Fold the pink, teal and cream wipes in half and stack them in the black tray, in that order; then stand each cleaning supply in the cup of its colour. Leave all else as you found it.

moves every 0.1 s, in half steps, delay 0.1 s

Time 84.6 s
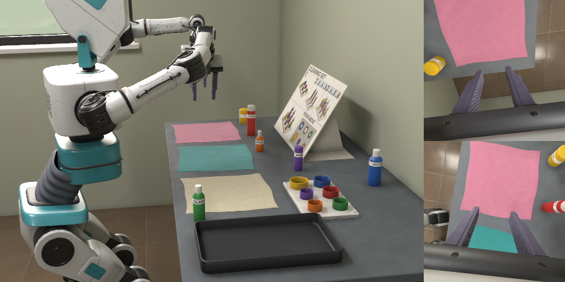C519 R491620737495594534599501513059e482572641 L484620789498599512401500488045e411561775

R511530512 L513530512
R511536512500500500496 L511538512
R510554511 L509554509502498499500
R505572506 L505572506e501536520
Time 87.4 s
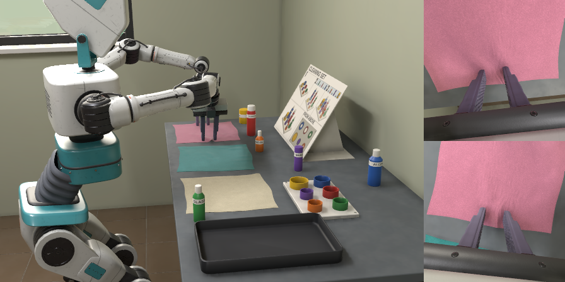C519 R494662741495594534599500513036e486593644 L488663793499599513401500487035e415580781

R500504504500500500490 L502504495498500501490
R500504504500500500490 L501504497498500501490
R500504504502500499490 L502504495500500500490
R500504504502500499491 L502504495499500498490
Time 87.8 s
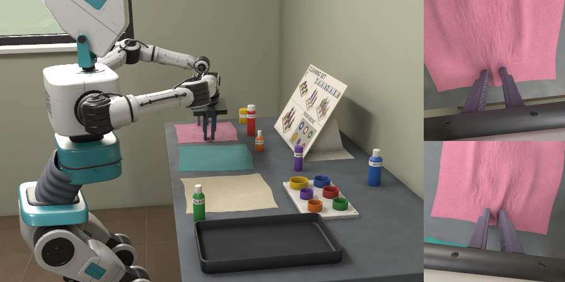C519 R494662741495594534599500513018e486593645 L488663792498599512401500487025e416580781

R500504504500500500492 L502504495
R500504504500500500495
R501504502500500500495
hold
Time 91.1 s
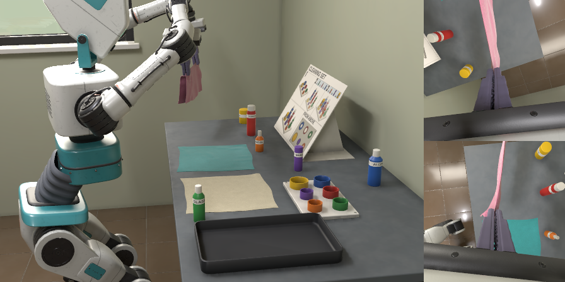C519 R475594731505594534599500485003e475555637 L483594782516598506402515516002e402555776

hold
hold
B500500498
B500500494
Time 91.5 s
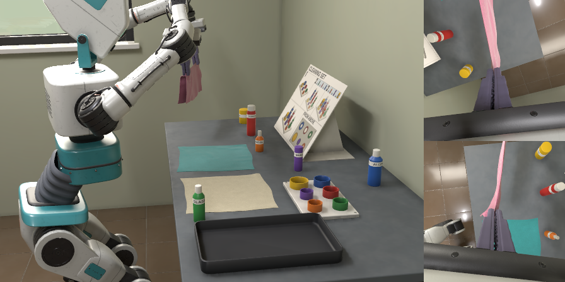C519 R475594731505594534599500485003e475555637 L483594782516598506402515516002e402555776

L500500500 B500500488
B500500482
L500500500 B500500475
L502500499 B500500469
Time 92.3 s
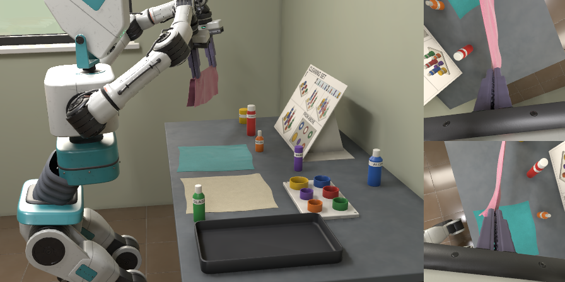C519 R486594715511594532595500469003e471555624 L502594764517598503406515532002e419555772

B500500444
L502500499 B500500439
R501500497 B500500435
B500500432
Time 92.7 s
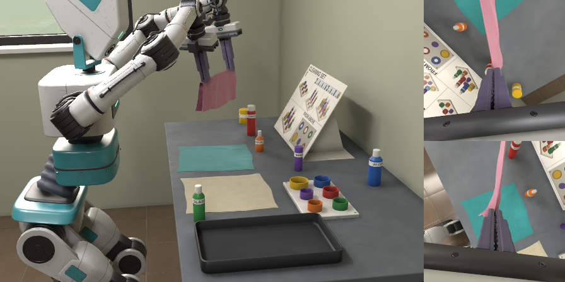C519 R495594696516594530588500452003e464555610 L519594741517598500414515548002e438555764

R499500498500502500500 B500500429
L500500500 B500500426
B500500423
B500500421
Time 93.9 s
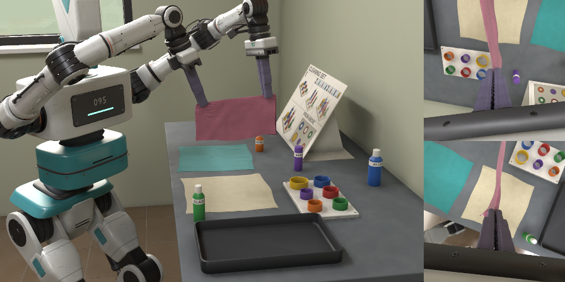C519 R491595611533594511532500405003e410555569 L539595628513599489468515594002e495555701

B500500423
B500500425
B500500427
B500500430
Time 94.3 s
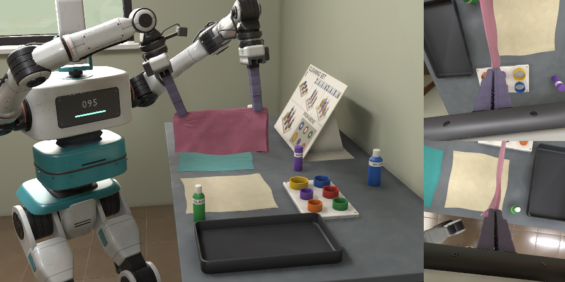C519 R477595587534594503509500400003e388555565 L528595592510598486492515599002e502555673

B500500434
B500500439
B500500443
B500500447
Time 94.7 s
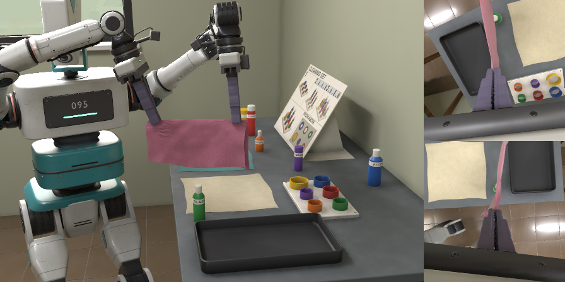C519 R460595570534594496489500401003e368555566 L511595564507598484511515598002e502555648

R500500500 B500500452
L501500502 B500500457
B500500462
B500500468
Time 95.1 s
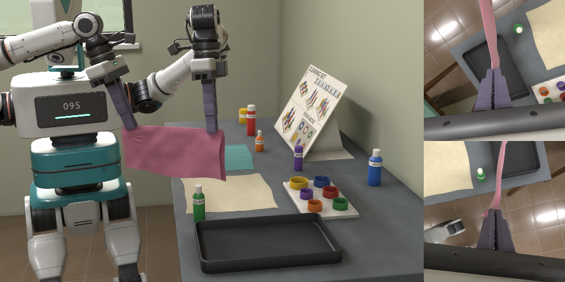C519 R447595560533594491474500403003e355555570 L497595547504598483526515595002e500555630

R501500502 B500500474
Re500494504 L503500501 B500500480
B500500485
R500498500500498500500 L503500501 B500500491
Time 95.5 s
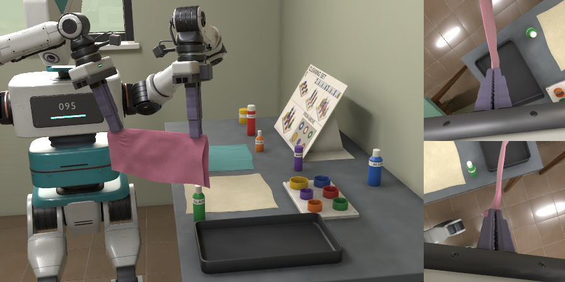C519 R439595556532594489467500406003e347554573 L488595539503598483533515593002e497555620

R500500500
hold
hold
hold
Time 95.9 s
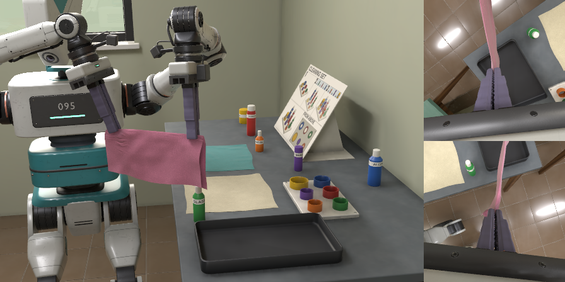C519 R439595555533594489467500406003e346554573 L487595538503598483534515593002e496555619

R500500500
hold
hold
hold
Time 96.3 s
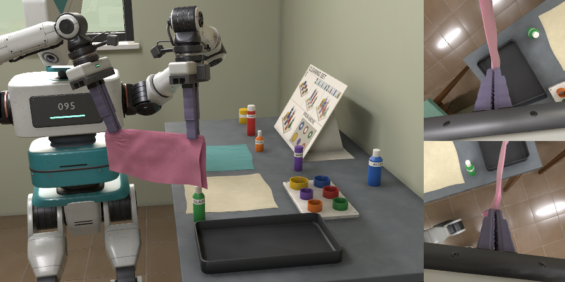C519 R439595555532594489467500406003e346554573 L487595538503598483534515593002e496555619

hold
hold
hold
hold
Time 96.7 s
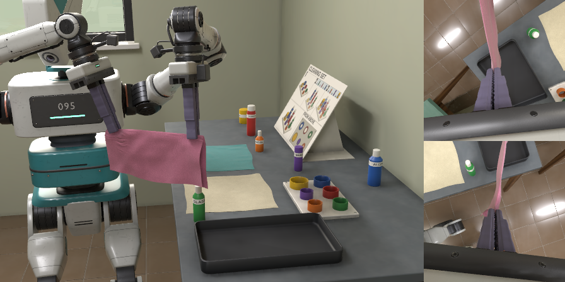C519 R439595555532594489467500406003e346554573 L487595538503598483534515593002e496555619

B506500507
B516500520
L504502498 B528501535
B538502548
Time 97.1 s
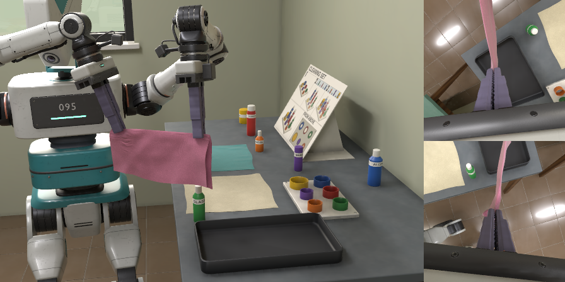C519 R444594553533594490471500404003e349554569 L492594538504598483530515594002e498555619

R503502501 L504502500 B547503559
L503502501 B552503566
B555503569
B554503569
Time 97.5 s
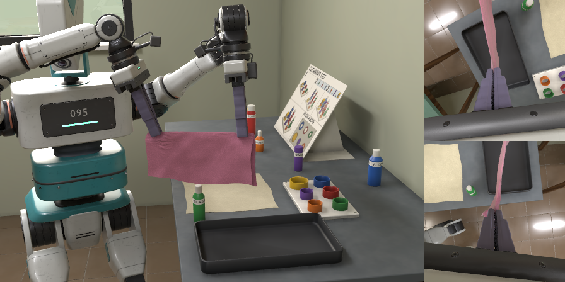C519 R469595546534594496489500401003e371554546 L520595540507598484512515598002e509555621

B551503566
B546503559
B538502548
B528501535
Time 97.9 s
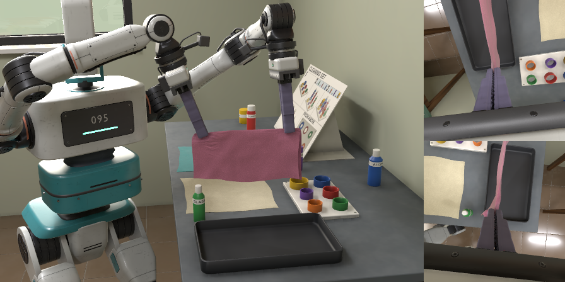C519 R496595543534594503509500400003e401554523 L547595547510598485493515599002e521555625

R497498499 B516501521
L497498499
L497498499
hold
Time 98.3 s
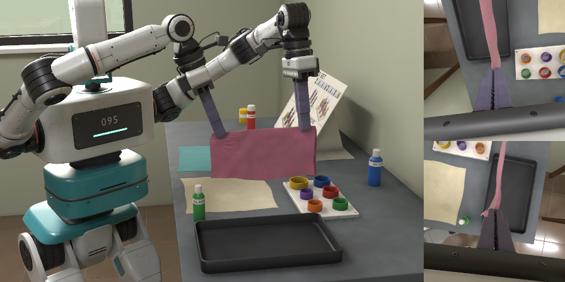C519 R503595544534594505514500401003e413554517 L554595551510598486487515598002e525555627

hold
hold
hold
hold
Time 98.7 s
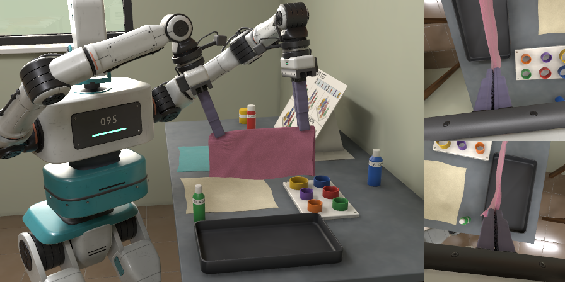C519 R503595544534594505514500401003e412554517 L553595550511598486487515598002e525555627

hold
hold
hold
hold
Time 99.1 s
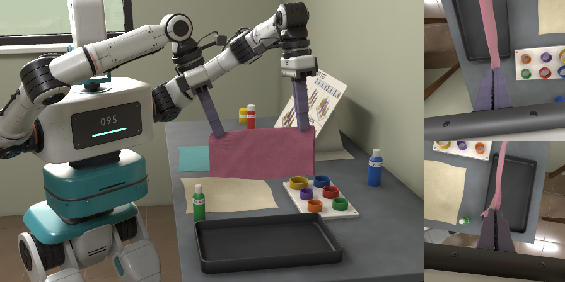C519 R503595543534594505514500401003e412554517 L553595550511598486487515598002e525555627

hold
hold
hold
hold
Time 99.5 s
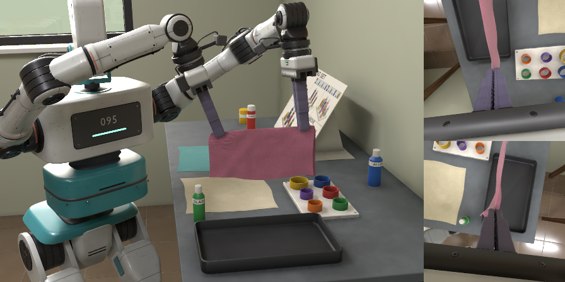C519 R503595543534594505514500401003e412554517 L553595550511598486487515598002e525555627

R497524499 L496524497
R492550497500502500500 L494550492500502500500
R489576492500504500500 L492576488500504500500
R486590494500506500500 L489590488500504500500
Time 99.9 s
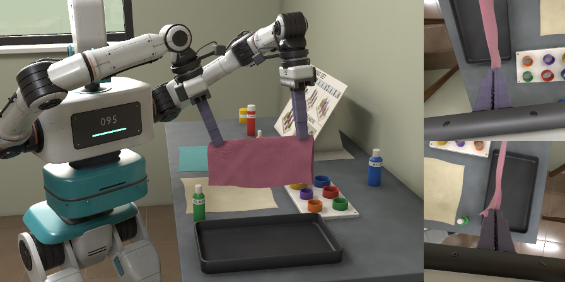C519 R502602543534594504513500401003e411556514 L552602549511598486489515598002e526557628

R487592500 L490592494500504500500
R490584507501502502500 L492584502e516526514
R494574514 L495574512e513522520
R496566518 L497566517e512522523
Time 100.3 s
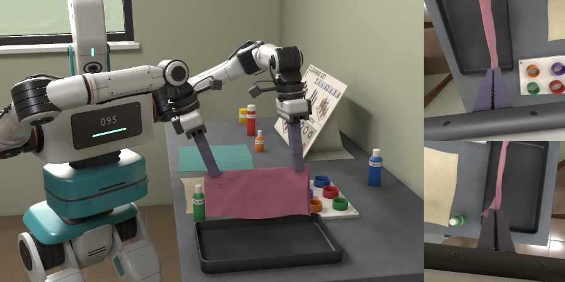C519 R499622544534594504510500401003e409563508 L550622549511598486491515598002e531564631

R496562511500500500500 L498562510
R500558496 L502558495
R502554472 L503554476
R504548455 L505548457
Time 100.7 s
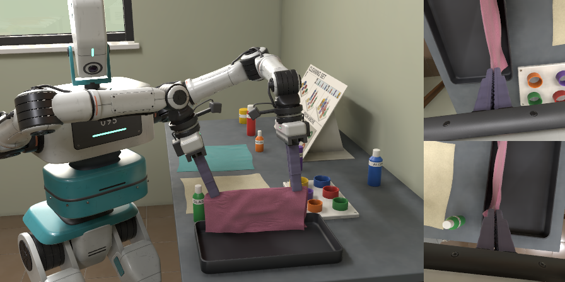C519 R499635544534594504510500400003e410568506 L550635549510598486491515598002e533569634

R505542448 L507542447
R504542446 L506540445
R504542446 L506540445
R505540448 L507542447
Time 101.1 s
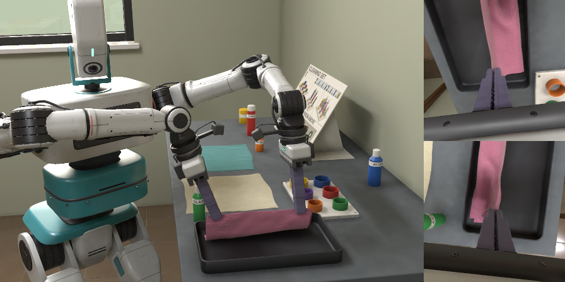C519 R500645533534594504510500401003e409575501 L551645538510599486491515598002e533573623

R504538455 L505538457
R503534462 L504534464
R503532467e495510494 L503534467
R503532467e497512495 L504534469500500500500
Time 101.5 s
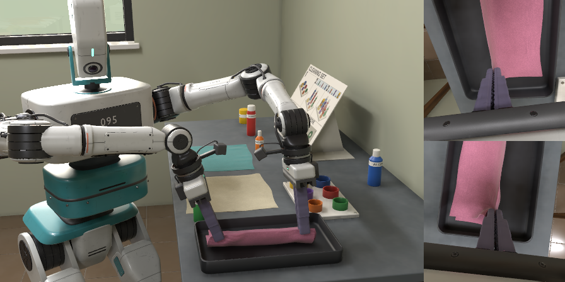C519 R501654523534594504510500401003e407581498 L552654528510598486491515598002e531577612

R502530470 L503532471
R501528475 L502528474
R502516486 L503516485
L503508496
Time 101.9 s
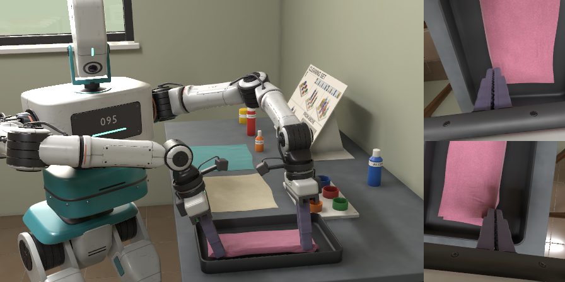C519 R502660517534594504510500401003e407584497 L552660522510599486491515599002e529582604

hold
hold
R500500500500500500515 L500500500500500500516
R499500498 L501498497
R499500494 L501498493
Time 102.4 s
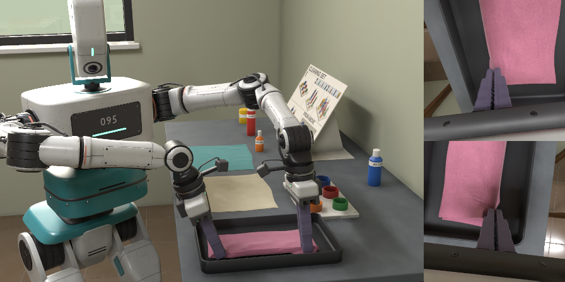C519 R502660517534594504510500400003e407585497 L553661522510599486491515598002e529582604

R501500488 L502498490
R502498486 L503496487
R502494486 L501494484
R502492486 L501492484
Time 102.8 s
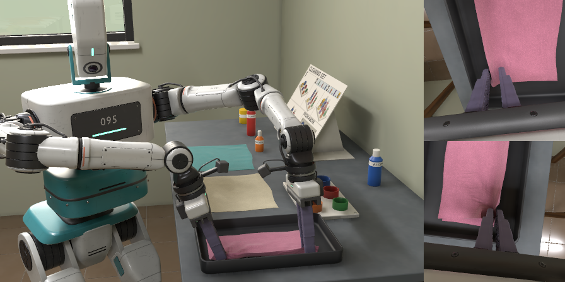C519 R502660514534594504510500400016e406585497 L553660520510599486491515598018e528583602

R502486486 L499486485
R502468490 L500468491
R500450500498500501504 L501450502500500500504
R500438518498496501500 L498438528501496502500e503460528
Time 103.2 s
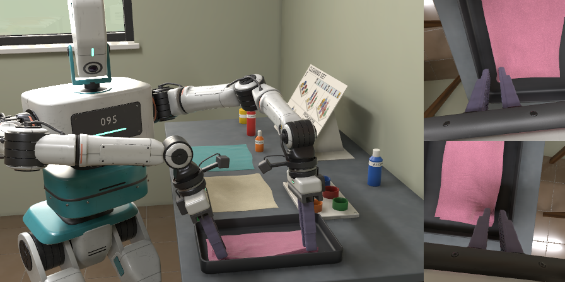C519 R502655512534594504510500400022e406584497 L553655517510599486491515598018e526582599

R500438536499490503507 L498438553503490501510
R499452552499484503500 L494452581504484503500
R500470565499480503506 L493470600505480506506
R501478572498478505500 L493478609506478508500
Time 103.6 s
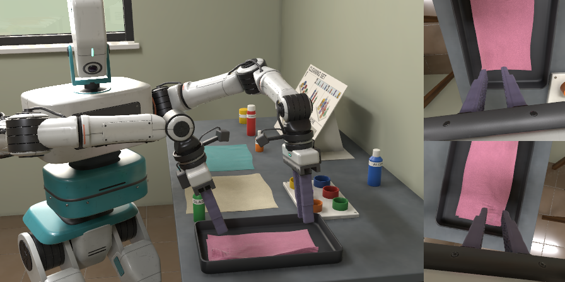C519 R502643521532595506519500402035e407578499 L552643531510599489482513597034e529573609

R501478569498478505504 L491478610508478507505
R501478569500478504500 L490478608507478505500
R501478572500478504503 L490478608505478506503e504490592
R502478571498478505500 L491478610506478508500
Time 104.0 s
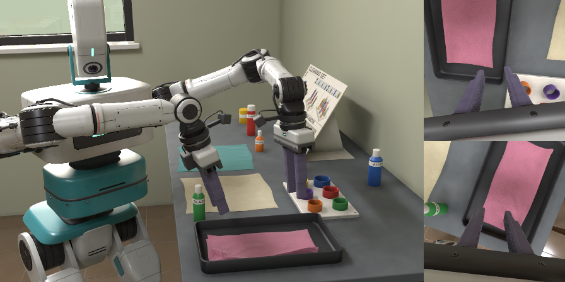C519 R502638537527596510535500406042e412575504 L550638555507600494465508593042e533570630

R502478571498478505500 L488478609506478508500
R503478568499478503500 L488480605506478508500
R504480565499480503503 L490480599506480508503
R504484552499484503500 L491484579505484506500
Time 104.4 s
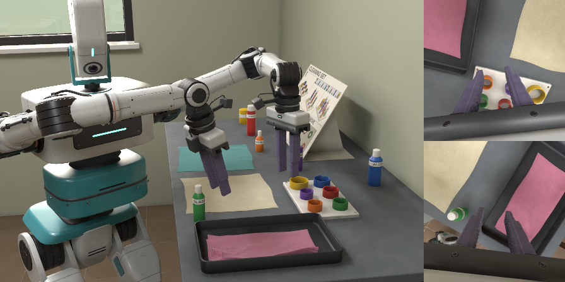C519 R503633552522597513551500414045e419572511 L548633578502600498450503586045e533571651

R503488537499490503500 L492490556505488504500
R502494517 L497496529
R500498504500498500500
hold
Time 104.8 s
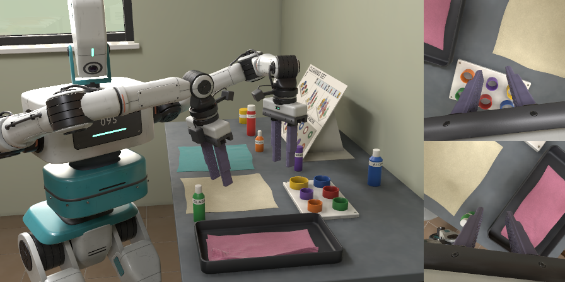C519 R504631559520597513556500417045e423571516 L547631589500600500444500583045e532576661

L500500500
hold
B500500505
B500500513
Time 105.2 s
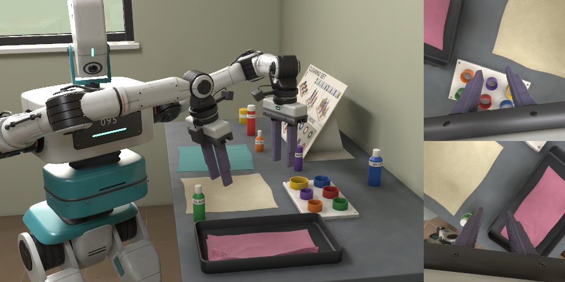C519 R504631559520597514557500418045e423571516 L547631589500600500444500583045e532575661

B500500523
L501500502500498500500 B500500532
B500500541
R501500502 L501500502 B500500549
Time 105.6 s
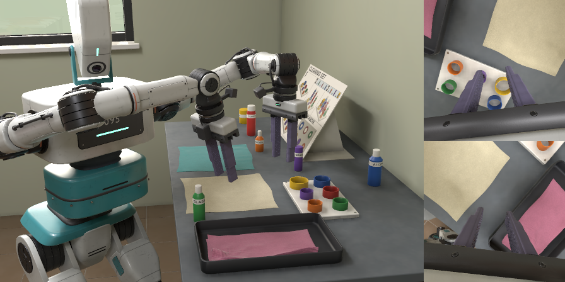C519 R507631567519597515563500422045e429571517 L548631600500600500437500577045e528575669

B500500556
B500500562
B500500567
L499500503 B500500572
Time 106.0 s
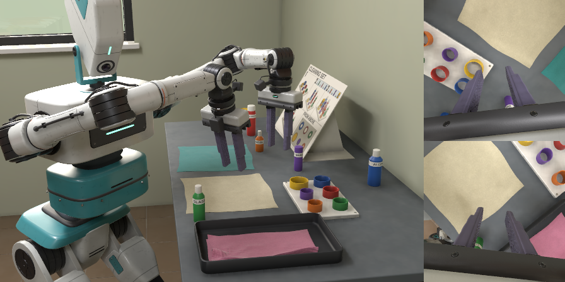C519 R514631586515597518576500435045e445571523 L548631626500600500424500565045e516576689

R501500502 B500500575
B500500577
B500500579
B500500579
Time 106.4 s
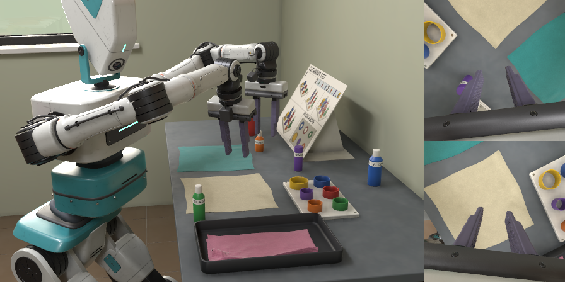C519 R516631612511597521589500455045e464571534 L540631659500600500411500545045e495576713

B500500577
B500500574
B500500571
B500500567
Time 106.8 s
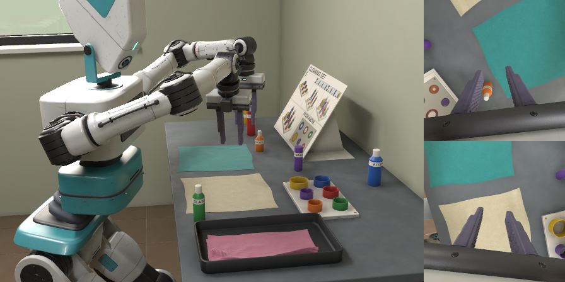C519 R513631638505597523597500477045e480571550 L524631689500600500403500523045e468576731

B500500561
B500500554
R501500497 L502500499 B500500547
B500500539
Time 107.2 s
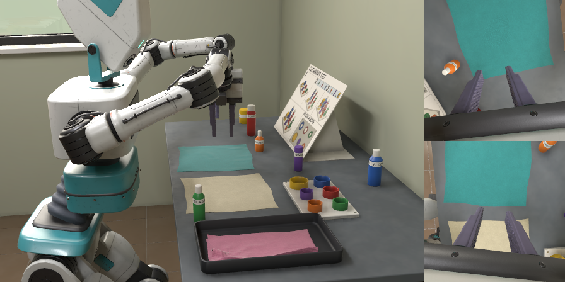C519 R506631657501597524600500495045e490571566 L508631709500600500400500505045e443576740

L501500497 B500500531
B500500522
B500500512
R501500497 L502500499e501492497
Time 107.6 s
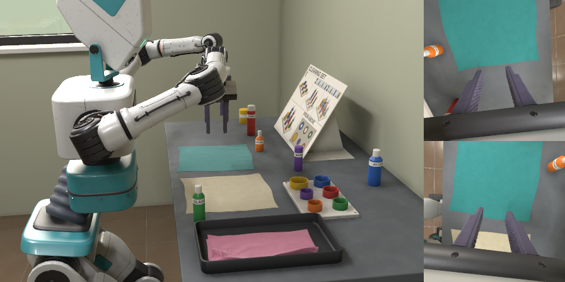C519 R501631665499597524600500504045e495571574 L499631718500600500400500496045e430576743

hold
hold
hold
R498522496 L499522498
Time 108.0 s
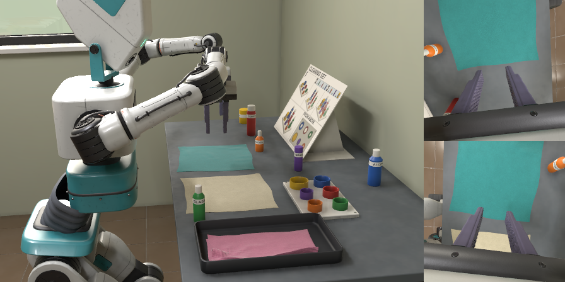C519 R501631665499597524600500504045e495571574 L499631718500600500400500496045e430575743

R497548495 L497546495
R499568494 L497568495
R499578494 L497580495e498534510
R498580496 L496584497
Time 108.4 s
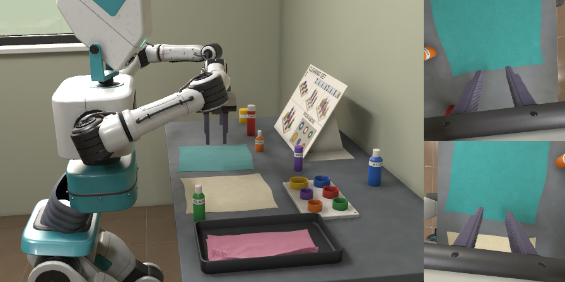C519 R501642664499597524600500504045e497575573 L499642717500600500400500496045e429578744

R499578498 L497580499
R500564500 L500566500e501530506
R500550500 L502552499
R498536501 L500538500
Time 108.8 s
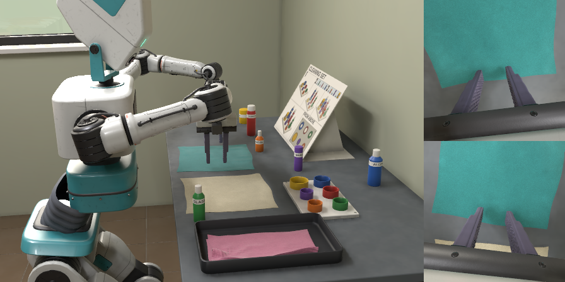C519 R501658663499597524600500504045e499583572 L499659716499600500400499496045e430585746

R500526500 L500526500
R499514498 L500512500
hold
hold
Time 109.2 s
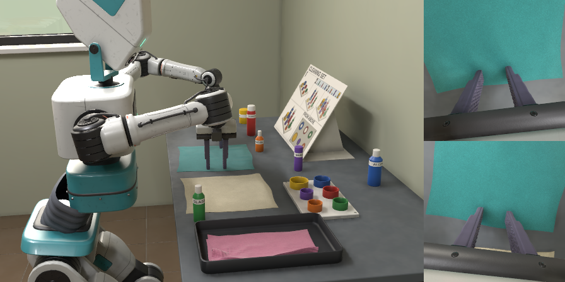C519 R501662663499597524600500504045e499586573 L499663716500600500400500496045e430587746

R500504500500500500495 L500504500500500500494
R501504502500500500490 L499504498500500500490
R499504503
R499504503500500500490 L501504497498500501490
R502504504500500500494 L501504497
